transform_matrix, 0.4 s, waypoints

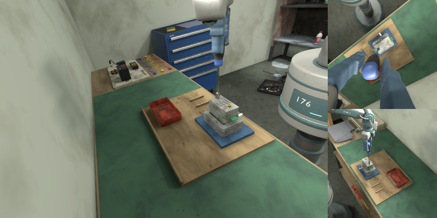R 513 -137 1160, 0 0 -100, 84 53 0, 43. Base. Camera 862 238 1317, -29 -77 -57, -87 46 -16
matrix: -0.535 0.845 -0.001 0.513 0.845 0.535 -0.003 -0.137 -0.002 -0.002 -1.000 1.160; gripper: 0.043
base: 0.000 0.000 0.000

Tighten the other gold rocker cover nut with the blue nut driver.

matrix: -0.995 0.097 -0.005 0.496 0.097 0.995 0.000 -0.130 0.005 0.000 -1.000 1.160
